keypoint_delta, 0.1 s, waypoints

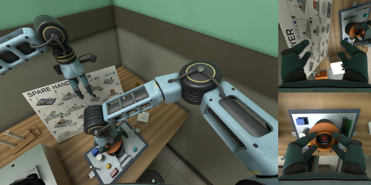R -127 524 144, 0 100 0, 72 0 70, 38, tips 19 -28 131, 19 27 131, -19 26 131, -19 -27 131. L -237 347 314, 0 100 0, 50 0 -87, 77, tips 19 47 131, 19 -47 131, -19 -47 131, -19 47 131. Base. Camera 1455, 0 77 63, 100 0 0

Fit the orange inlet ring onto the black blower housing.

R501500498501500507495500501t500499500i500501500m500501500r500499500 L470490500503500511497500489t500497500i500504500m500504500r500496500 B500500499
